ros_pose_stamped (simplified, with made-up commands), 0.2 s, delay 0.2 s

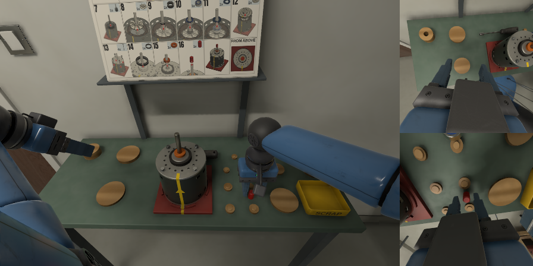R 421 -9 816, 0 -1 -100, -8 -100 1, 34. L 453 444 1010, 53 -22 -82, -39 -92 0, 66. Base. Camera 105 140 1314, 77 -1 -64, -5 -100 -5
right_pose: {position: {x: 0.4212, y: -0.0089, z: 0.8163}, orientation: {x: 0.999, y: -0.040, z: 0.000, w: 0.003}}
right_gripper: {position: 0.0338}
left_pose: {position: {x: 0.4527, y: 0.4445, z: 1.0102}, orientation: {x: 0.935, y: -0.189, z: 0.294, w: 0.059}}
left_gripper: {position: 0.0660}
base: {forward: 0.0000, left: 0.0000, turn_left: 0.000}

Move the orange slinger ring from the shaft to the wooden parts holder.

right_pose: {position: {x: 0.4147, y: 0.0130, z: 0.8927}, orientation: {x: 1.000, y: 0.006, z: 0.001, w: 0.002}}
right_gripper: {position: 0.0458}
left_pose: {position: {x: 0.4525, y: 0.4444, z: 1.0103}, orientation: {x: 0.935, y: -0.189, z: 0.294, w: 0.059}}
base: {forward: 0.0002, left: 0.0002, turn_left: 0.000}
